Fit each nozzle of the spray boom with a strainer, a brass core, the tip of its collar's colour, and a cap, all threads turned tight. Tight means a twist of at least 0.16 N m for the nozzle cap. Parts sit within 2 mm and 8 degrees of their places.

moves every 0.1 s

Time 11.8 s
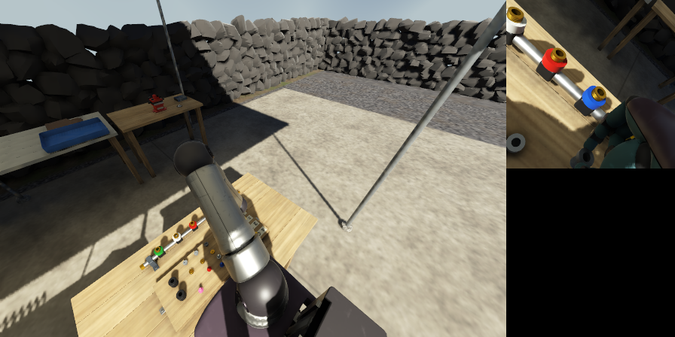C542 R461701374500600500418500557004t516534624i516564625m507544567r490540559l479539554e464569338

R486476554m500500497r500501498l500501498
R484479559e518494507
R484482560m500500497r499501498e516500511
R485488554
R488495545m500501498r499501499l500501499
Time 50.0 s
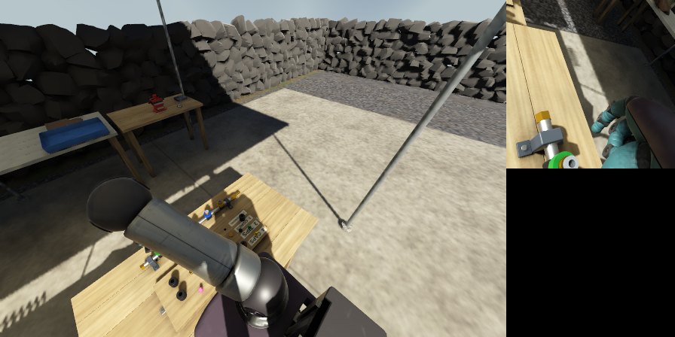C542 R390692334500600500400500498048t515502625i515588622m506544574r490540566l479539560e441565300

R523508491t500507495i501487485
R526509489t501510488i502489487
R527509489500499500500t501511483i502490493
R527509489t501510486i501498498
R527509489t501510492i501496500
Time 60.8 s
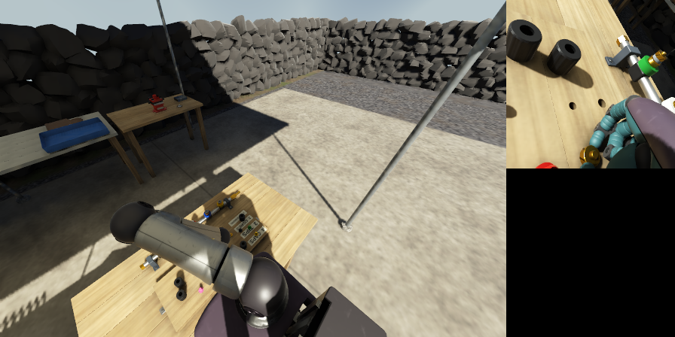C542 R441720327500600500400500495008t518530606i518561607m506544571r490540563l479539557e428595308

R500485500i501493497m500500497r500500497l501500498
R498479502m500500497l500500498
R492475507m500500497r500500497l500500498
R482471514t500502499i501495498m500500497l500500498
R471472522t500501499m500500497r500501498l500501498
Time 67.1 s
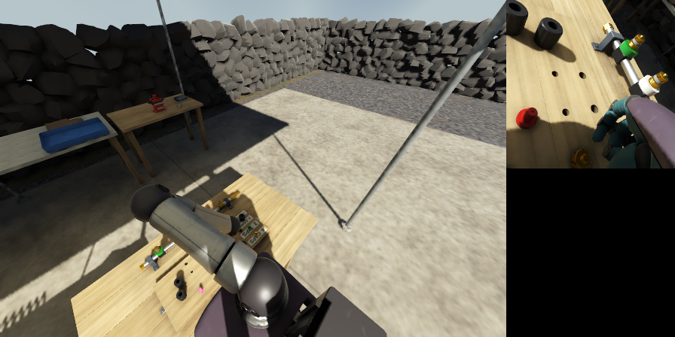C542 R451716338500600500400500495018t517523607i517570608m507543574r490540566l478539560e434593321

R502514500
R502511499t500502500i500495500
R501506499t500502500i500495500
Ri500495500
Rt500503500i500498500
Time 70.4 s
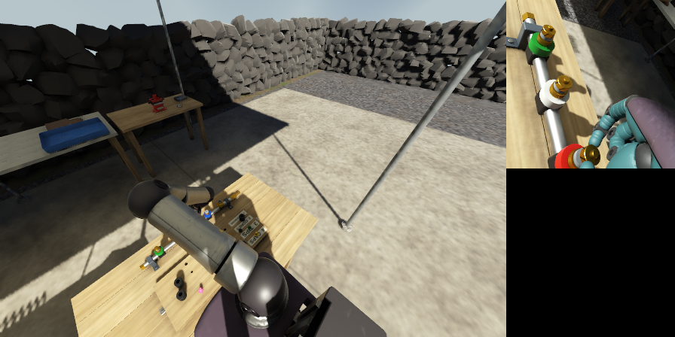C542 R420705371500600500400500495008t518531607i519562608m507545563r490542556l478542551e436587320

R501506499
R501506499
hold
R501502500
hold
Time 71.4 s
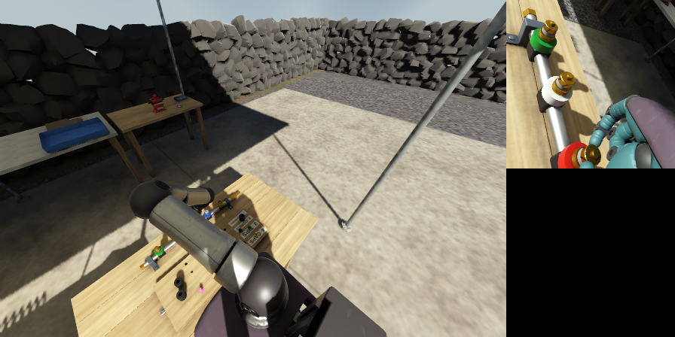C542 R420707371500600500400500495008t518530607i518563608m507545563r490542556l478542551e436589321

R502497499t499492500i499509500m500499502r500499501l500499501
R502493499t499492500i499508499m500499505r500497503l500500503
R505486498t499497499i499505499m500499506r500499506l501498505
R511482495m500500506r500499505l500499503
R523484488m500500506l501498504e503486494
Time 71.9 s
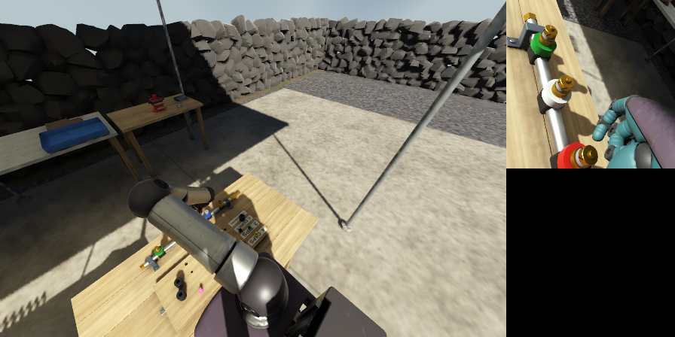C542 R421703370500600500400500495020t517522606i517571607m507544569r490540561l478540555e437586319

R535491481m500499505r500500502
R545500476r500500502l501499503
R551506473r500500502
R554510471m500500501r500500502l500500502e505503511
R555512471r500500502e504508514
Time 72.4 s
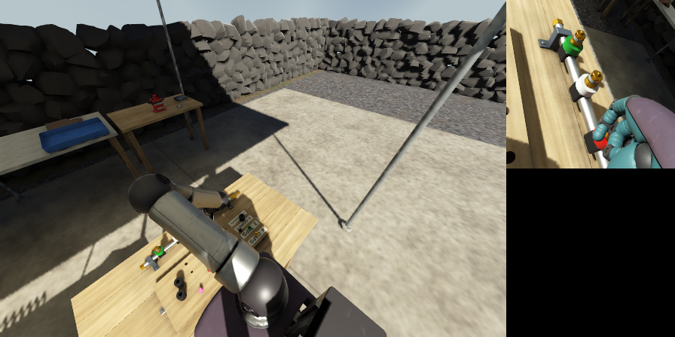C542 R439703361500600500400500495019t517523606i517571607m507543574r490540564l479539559e439582321

R556514471e504513517
R553516472e506518521
R544520476
R533523482
R520522489
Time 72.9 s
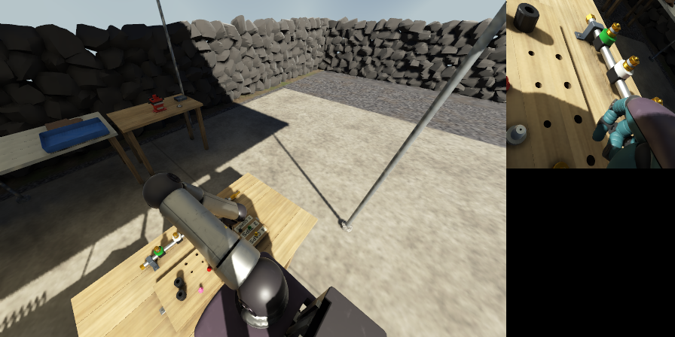C542 R459711350500600500400500495019t517523606i517571607m507543574r490540566l479539560e441590329

R512519494
R505512497
hold
hold
hold
hold
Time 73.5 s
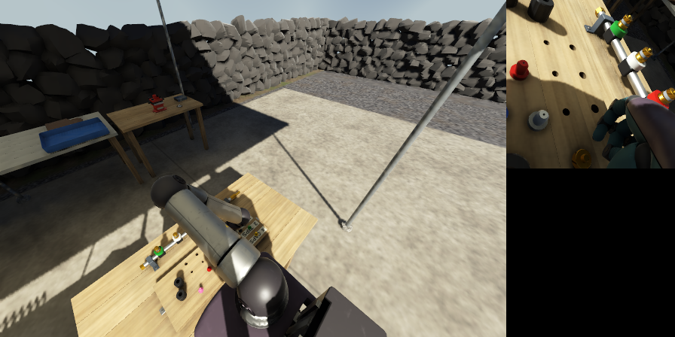C542 R462716348500600500400500495019t517523606i517571607m507543574r490540566l479539560e441595332

R501506500t500505500i500495500
R501512500
R501513500
R501510500i500496500
Ri500496500
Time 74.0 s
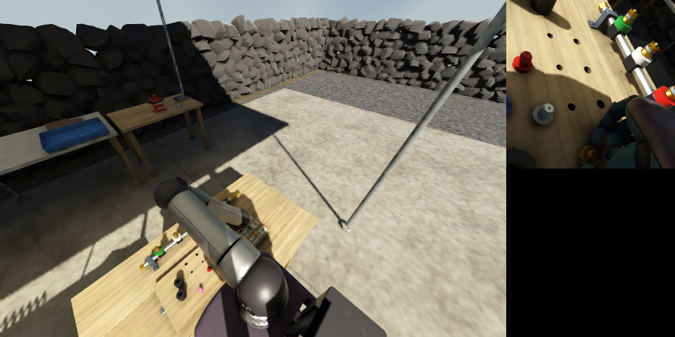C542 R462720348500600500400500495011t517528606i517565607m507543574r490540566l479539560e441598333

Rt500497500i501496500
Rt500496500i501495500
R501500499
Ri500495500
Rt500503499i500499499
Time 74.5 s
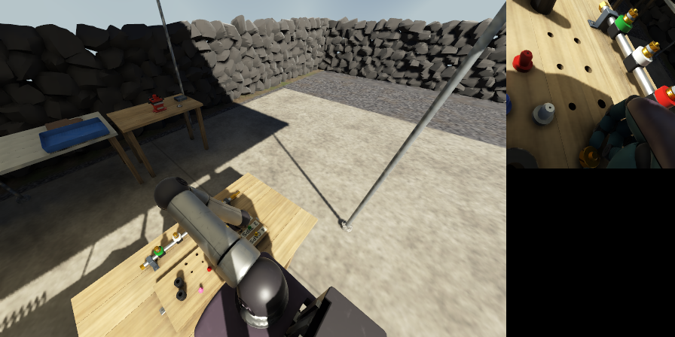C542 R462720348500600500400500495012t517524606i518560608m507543574r490540566l479539560e441599334

R502495500t500506499i500497498m500500497r500501498l500500498
R502490500t501508498i501495497r500500497l501500497
R500482502t501505499i501496498m500500497
R497476505t501505499i501494498m500500497r500500497l501501497e498480490
R490472515t500505498m500500497r500500497
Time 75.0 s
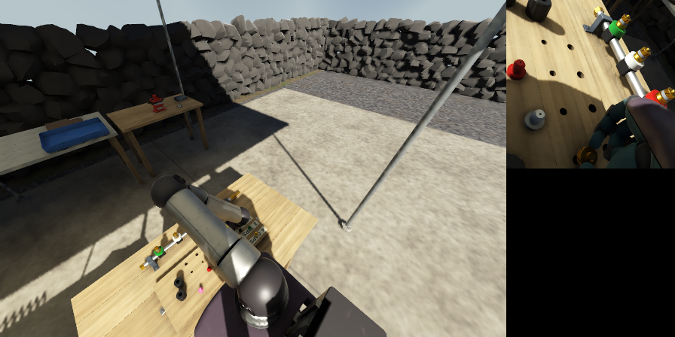C542 R461714350500600500400500495007t518530607i518561608m507543570r491540562l479539556e441594332

R483471526i501493497m500500497l500500498
R476475537m500500497r500500497l500500498
R472479545e502486494
R469482549m500500497r499501497l500501498e501494497
R467483551e501499500
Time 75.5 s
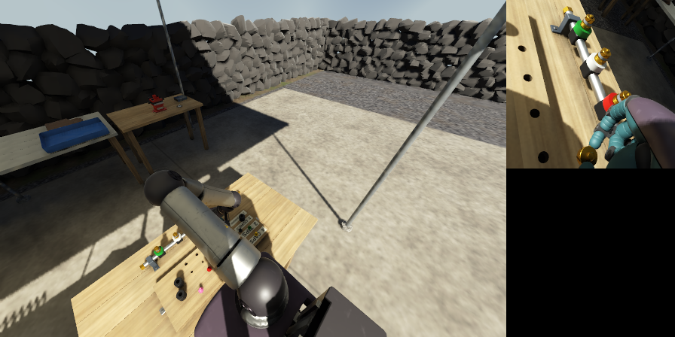C542 R450705367500600500400500495007t518530607i518561608m507543566r490541558l479540553e442587328

R467484551i502492496m500500497l500501498e501502503
R468486550t499505497m500501498r500501498e502506506
R472492545e503509509
R477499537m500501499r500501499l500501499e502514510
R485505524
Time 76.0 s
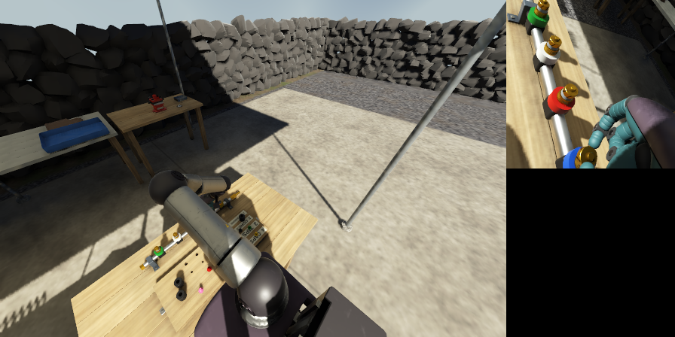C542 R438701386500600499400500495007t518530607i519561608m507545563r490542556l478541551e443589331

R491509513
R496508506
hold
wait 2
R501499499
hold
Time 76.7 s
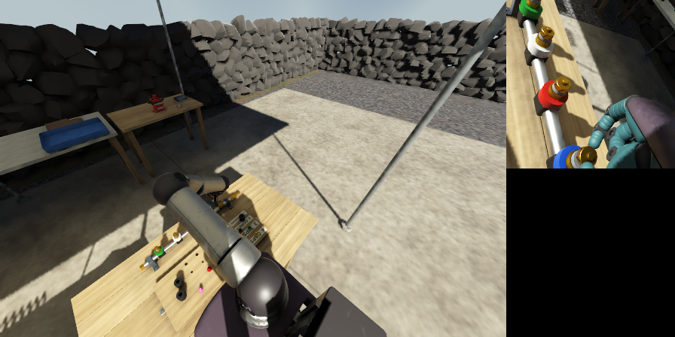C542 R436704388500600500400500495007t518530607i519561608m507545563r490542556l478542551e443593333

hold
R501499499500500499500
R501499499501500494500
R500499500501500489500
R499499500502500485500
R499500499502500484500
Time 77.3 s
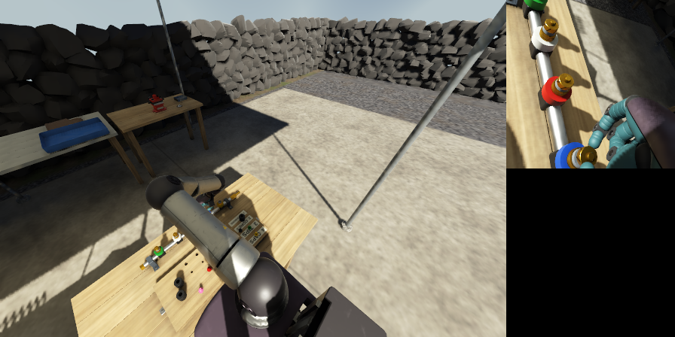C542 R436704388513599501401513495007t518530607i519561608m507545563r490542556l478542551e440593329

R500502499
R500504499501500494500
R501506500
hold
hold
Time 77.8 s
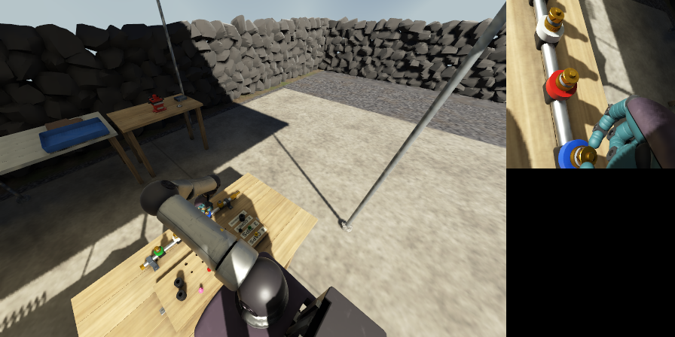C542 R436706388520598502402521495007t518530607i519561608m507545563r490542556l478542551e437594326

hold
Rr500501500
Rt500502498i500496498
R501499499t500499500i500501500r500499500
Rt500497500i500502500r500499500
R501498500t500495500i500505500
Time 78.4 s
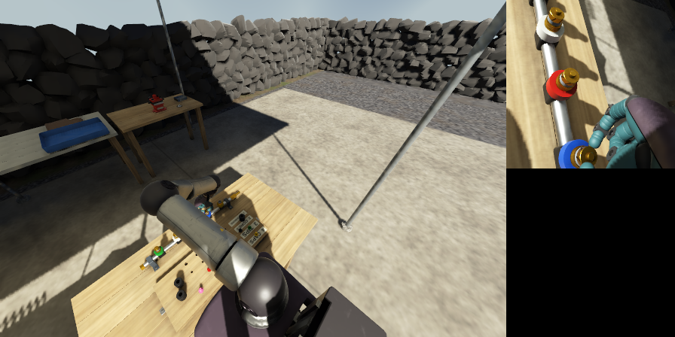C542 R436706388520598502402520495009t518529607i519562608m507545563r490541556l478542551e437594326

R501496500t499490501i499512500m500499503r500499502l500499502
R501492500t499493501i498510500m500499507r500499503l500499503
R501486499t499496499i498506499m500499509r500499507l501498506e499495496
R501480499e499491494
R501479499m499500505r500500505l500500503e500490494
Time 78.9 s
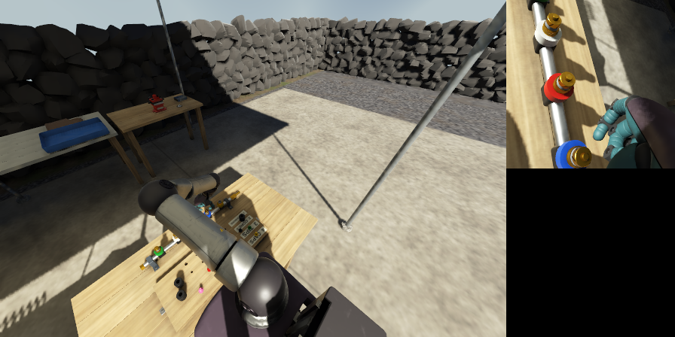C542 R436702388520598502402520495022t517521607i517572608m507543571r490540562l479540556e437592324

R501480500r500501503l500500502e501489495
R502478500r500500502l500500502e501488494
R501472500m500500501r500500502l501499502e502485493
R501464500e503480490
R501459499499500501500e505477490
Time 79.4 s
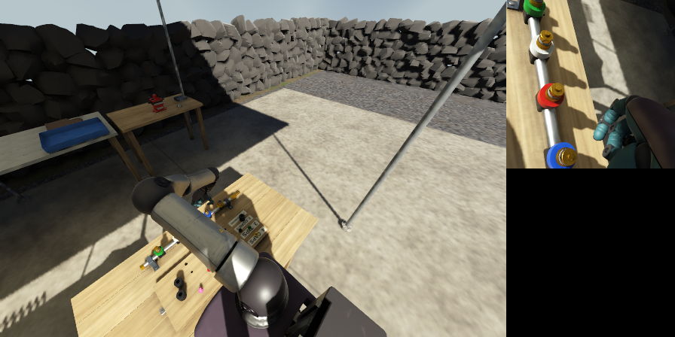C542 R436691388520598502402520495022t517521606i517572607m506543574r490540566l479539559e438585321

R502463500499500506500e509477497
R503470500499500511500
R504476500499500515500
R504479500498500516500
R504485500499500512500
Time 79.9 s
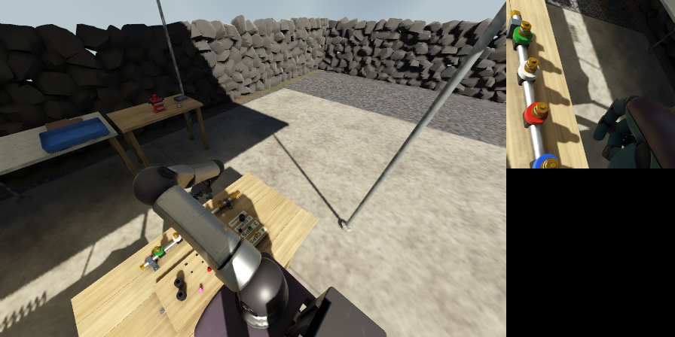C542 R436679388506600501400506495022t517521606i517572607m506543574r490540566l479539559e443576323

hold
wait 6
R501500499
hold
hold
R502500499499500500500
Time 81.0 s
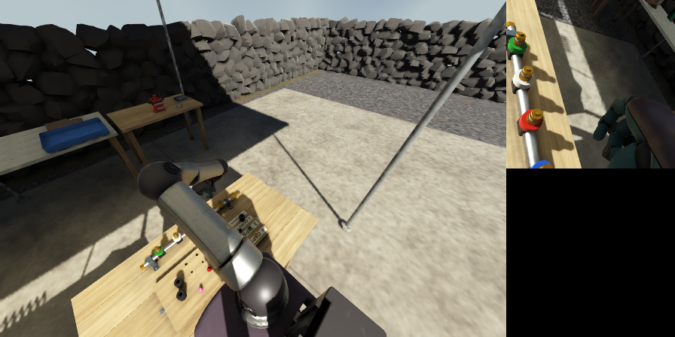C542 R436677388500600500400500495022t517521606i517572607m506543574r490540566l479539559e445575324

R503502498498500500500
R505506496497500499500e505500506
R508511494495501498500e510499511
R510515491492501497500e515496515
R512519488490501496500e520495520
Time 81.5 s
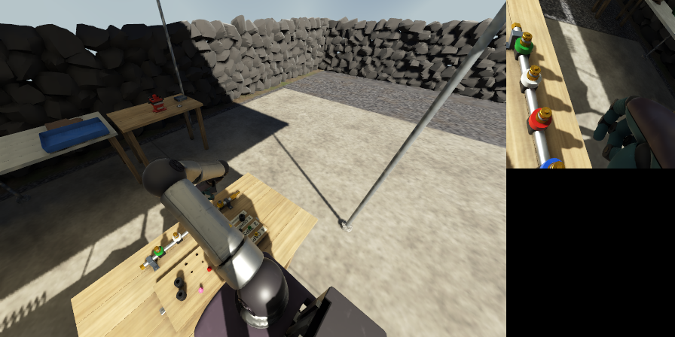C542 R439680386502600495400502495022t517521606i517572607m506543574r490540566l479539559e448574327

R512520486489500496500e526494523
R512520485489500496500e531493525
R511517485490499496500e536492526
R509513487491498497500e540491526
R505508490494497498500e544490525
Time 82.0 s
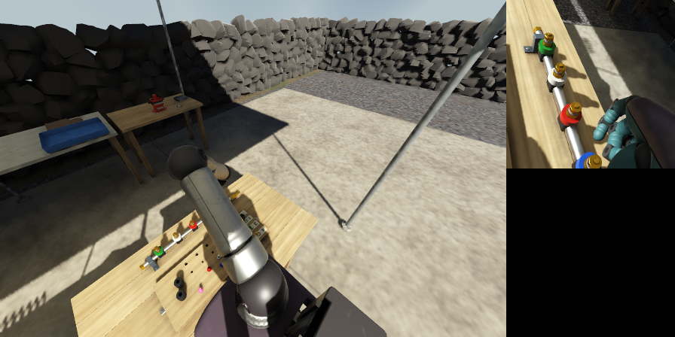C542 R443688380508597479400507494022t517521606i517572607m506543574r490540566l479539559e461571337

R501503493496496500500e546490523
R498497495499495501500e547489520
R495492499502494503500e547489516
R493487504505494504500e547490512
R491482508508494504500e546490509
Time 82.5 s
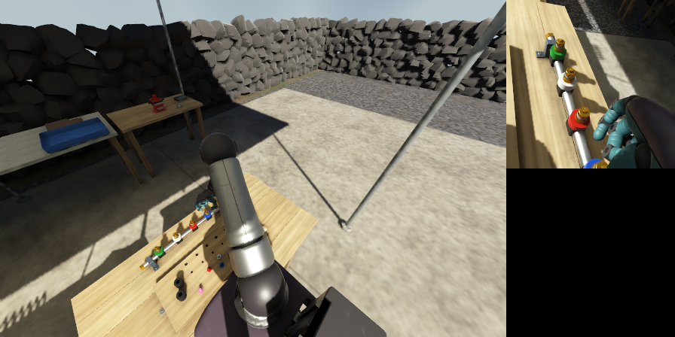C542 R442688378508597479401505487022t517521606i517572607m506543574r490540566l479539559e481567345

R490479512509495505500e543491506
R490476514510496505500e539492504
R492476515510497505500e534493502
R493477515510498504500e529494500
R494480513509498504500e524495500
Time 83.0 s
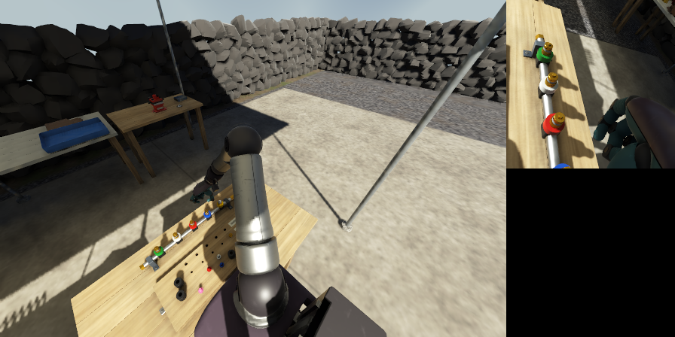C542 R438678385503600493402501481022t517521606i517572607m506543574r490540566l479539559e497563347

R496483510507499503500e518497500
R498489506505499502500e511498500
R499494503e506500500
hold
hold
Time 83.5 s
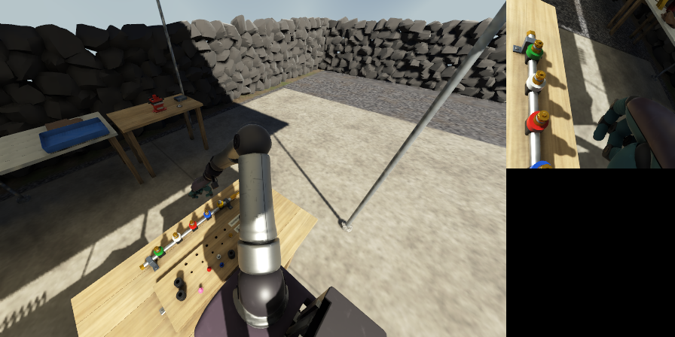C542 R436674388500600500402500480022t517521606i517572607m506543574r490540566l479539559e502562347

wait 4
R500499498
hold
hold
R500499499
hold
hold
R506505494500497500500t500502500i500499500
R513511489500493500500t500504499i500496499m500500498r500500498l500500499
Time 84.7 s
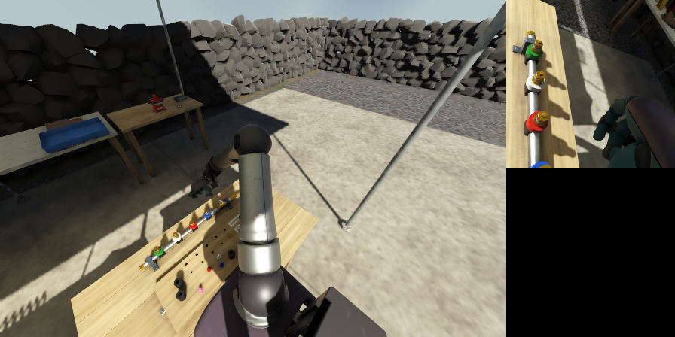C542 R436674388500600500402500479021t517521606i517572607m506543574r490540566l479539559e502562347

R521519482500487500500t500502500i500499500m500501500r499500500l500500501
R527525477500483500500t500504499i500496499m500500498r500500499l500500499
R531530473500480500500t500500501i500501501m500500501r500500501l500500501
R535533470500480500500
R537534469500479500500
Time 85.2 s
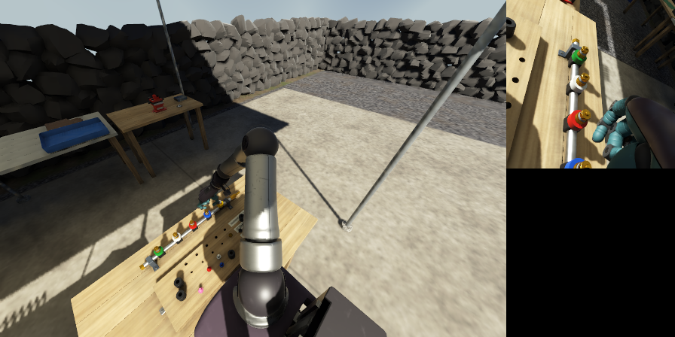C542 R447685379500600500410500457017t517524606i517570608m506543574r490540566l479539560e508566350

R538535468500479500500t500499500
R537535468500479500500
R537536468499479500500e508518511
R536537469499479500500
R534538471500480500500
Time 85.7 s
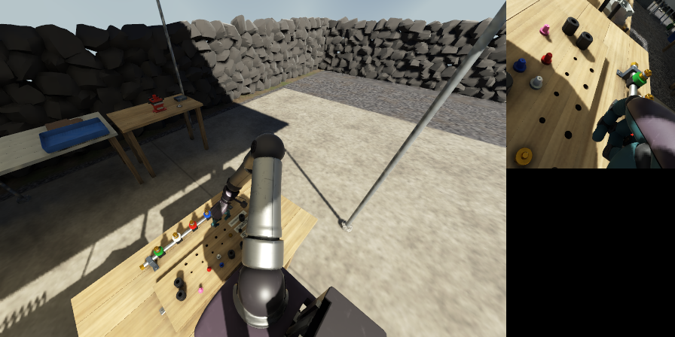C542 R463701366500600500427500431018t517523607i517571608m506543574r490540566l479539560e514574355

R527537476500483500500
R520534482500487500500
R511527489500492499500
R506520494
R502511498
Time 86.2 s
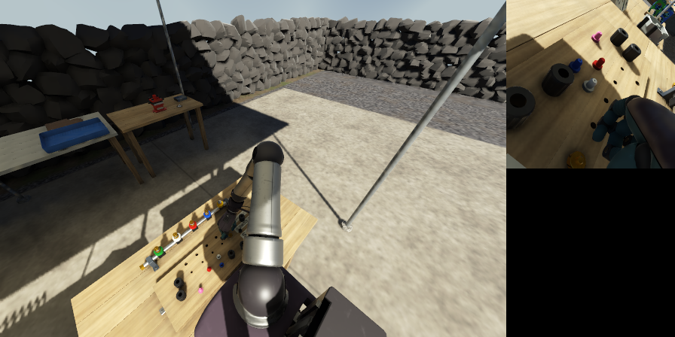C542 R471714359500600500441500419018t517523607i517571608m506543574r490540566l479539560e514584359

R501505499
hold
hold
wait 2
R500506499t501505500i501495500
R501512500
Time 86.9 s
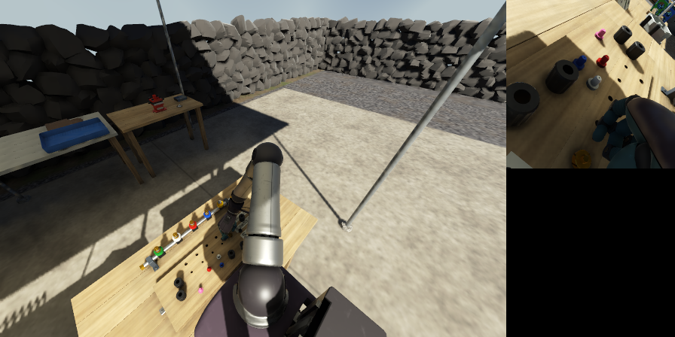C542 R471716359500600500441500419017t517524607i517570608m506543574r490540566l479539560e514585360

R501514500i501495500
R500511499i500495500
Rt500501500i500495500
R500502499t500501500i500495500
Rt500503500i501495500
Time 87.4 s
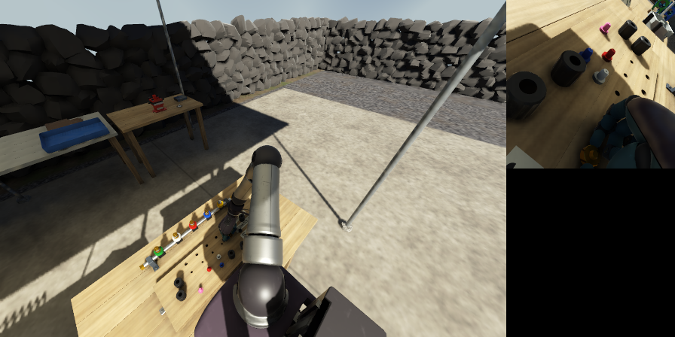C542 R471720359500600500441500419009t517529607i518562608m506543574r490540566l479539560e514589361

Rt500500499i500499499
Rt500503498i500497498m500500499r500500499l500500499
R500499499t501505497i501495496m500500497r500500497l501500497
R500495499t500506498i501493497
R500489499t500506498i501492497m500500497r500500497
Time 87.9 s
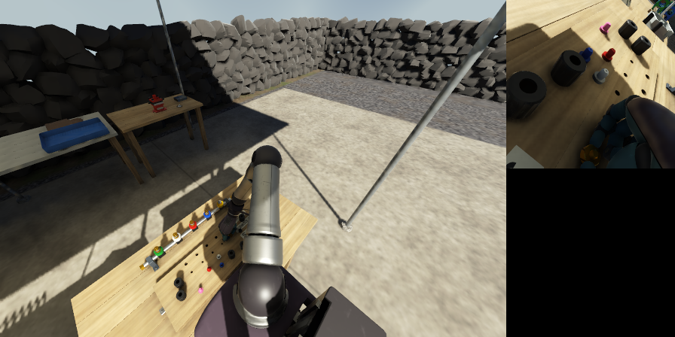C542 R471720359500600500441500419007t518530606i518562608m506543572r490540564l479539558e514589361

R499481502m500500497r500500497l501500497
R498476506500501501500m500500497
R493472517500502501500m500500497r500500497
R487471529500503500500m500500497r500500497l500500498
R481474543500503500500
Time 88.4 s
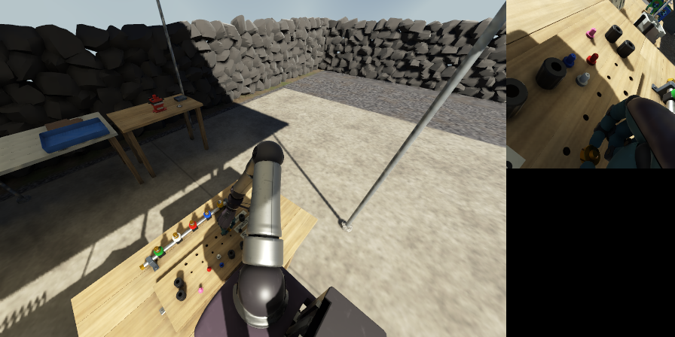C542 R469711364500600500440500420007t518531606i518562608m506544567r490540560l479539554e514582359

R477479552500503500500m500500497r500501497l500500498e481503502
R475482556500503500500
R475484558500504500500
R475485558500504500500m500501498r499501499l500501499
R475486556500504500500
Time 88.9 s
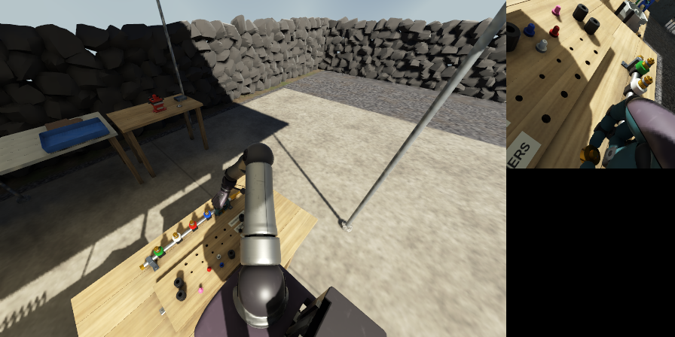C542 R459703388500600499436500424007t518531606i518562608m506544564r490541557l479539552e506587361

R478492550
R482499541501502500500r500501499l500501499
R488506528
R493510516
R497508506
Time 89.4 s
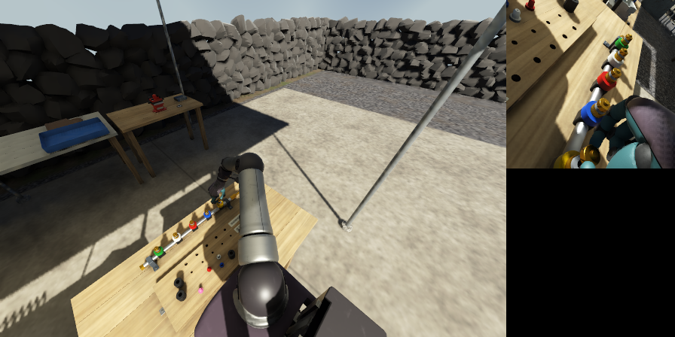C542 R452703404500600500433500425007t518531606i518562608m506545563r490542556l478541551e499599364

hold
hold
hold
hold
R501501499
R501502500
